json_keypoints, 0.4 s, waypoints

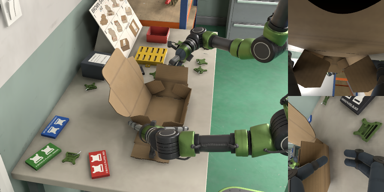R 517 -246 53, 48 59 -65, 2 -75 -66, 36, tips 0 -27 130, 12 26 131, -12 26 131. L 482 61 22, 2 -86 -50, 100 2 0, 126, tips 0 102 127, 12 -103 129, -12 -102 129. Base. Camera 278 985 868, 21 -77 -60, -97 -26 -1
{"right": {"points": [459.8, -316.2, 130.8, 517.0, -224.8, 71.2, 517.8, -266.4, 34.3], "thumb": [0.0, -26.9, 129.6], "index": [11.5, 25.8, 130.8], "middle": [-11.5, 25.7, 130.5]}, "left": {"points": [479.6, 164.5, 82.3, 554.8, 62.5, 21.7, 408.7, 59.3, 21.9], "thumb": [0.0, 102.4, 127.1], "index": [11.5, -102.7, 128.7], "middle": [-11.5, -101.8, 128.9]}, "base": [0.0, 0.0, 0.000]}

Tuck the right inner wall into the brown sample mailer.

{"right": {"points": [458.8, -309.2, 124.3, 516.7, -217.9, 65.3, 517.7, -259.3, 28.3], "thumb": [0.0, -27.2, 129.7], "index": [11.5, 26.1, 130.9], "middle": [-11.5, 25.6, 131.1]}, "left": {"points": [479.7, 164.6, 81.9, 554.9, 62.5, 21.5, 408.8, 59.4, 21.5], "thumb": [0.0, 103.5, 126.7], "index": [11.5, -101.9, 128.4], "middle": [-11.5, -102.8, 128.5]}}
